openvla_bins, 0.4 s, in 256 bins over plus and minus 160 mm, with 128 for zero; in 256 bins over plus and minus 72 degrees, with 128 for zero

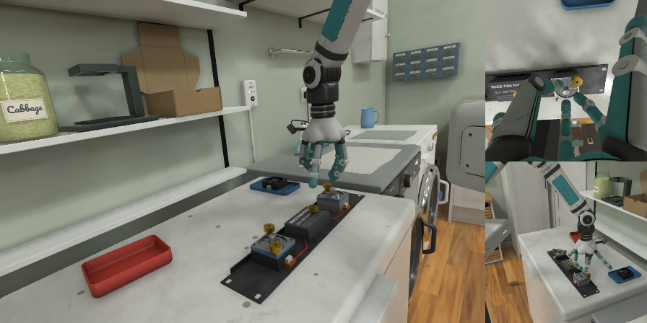R 215 33 704, 10 97 24, 98 -6 -20, 27, tips 0 -22 146, 111 -36 130, 12 18 147, -13 18 146, -113 -37 129. Base. Camera 313, -11 -96 -24

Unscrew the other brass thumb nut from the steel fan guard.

136 126 142 135 189 143 44 128 128 128 128 128 128 128 128 128 128 128 128 128 128 128 128 128 128
